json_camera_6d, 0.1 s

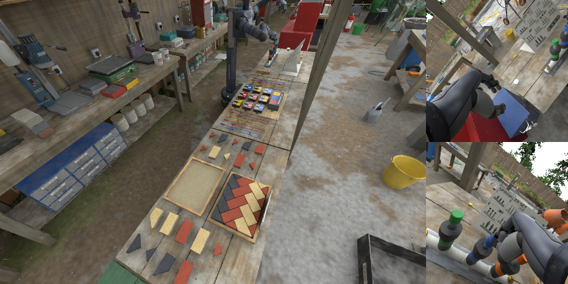R 738 -1208 2136, 33 68 66, 86 6 -51, 0, tips 21 44 80, 18 45 124, 6 43 75, -10 40 67, -22 38 60. L 887 -1688 2303, 5 69 72, -68 -51 53, 34, tips 15 -22 124, 24 -71 125, 6 -71 125, -10 -40 66, -21 -39 59. Base. Camera 959, -5 -69 -72
{"right": {"position": [0.738, -1.208, 2.136], "rotation": [0.384, -0.735, 0.559, 0.861, 0.065, -0.505], "gripper": 0.000, "thumb": [0.021, 0.044, 0.080], "index": [0.018, 0.045, 0.124], "middle": [0.006, 0.043, 0.075], "ring": [-0.010, 0.040, 0.067], "little": [-0.022, 0.038, 0.060]}, "left": {"position": [0.887, -1.688, 2.303], "rotation": [-0.733, 0.518, -0.441, -0.678, -0.506, 0.534], "gripper": 0.034, "thumb": [0.015, -0.022, 0.124], "index": [0.024, -0.071, 0.125], "middle": [0.006, -0.071, 0.125], "ring": [-0.010, -0.040, 0.066], "little": [-0.021, -0.039, 0.059]}, "base": [0.000, 0.000, 0.000]}

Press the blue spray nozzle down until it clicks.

{"right": {"position": [0.739, -1.199, 2.142], "rotation": [0.389, -0.726, 0.567, 0.865, 0.075, -0.496], "gripper": 0.000, "thumb": [0.021, 0.044, 0.080], "index": [0.017, 0.051, 0.125], "middle": [0.006, 0.044, 0.075], "ring": [-0.010, 0.040, 0.066], "little": [-0.022, 0.039, 0.060]}, "left": {"position": [0.889, -1.687, 2.302], "rotation": [-0.733, 0.517, -0.441, -0.678, -0.507, 0.532], "gripper": 0.034, "thumb": [0.015, -0.023, 0.124], "index": [0.024, -0.071, 0.125], "middle": [0.006, -0.071, 0.125], "ring": [-0.010, -0.040, 0.066], "little": [-0.021, -0.039, 0.059]}, "base": [0.000, 0.000, 0.000]}
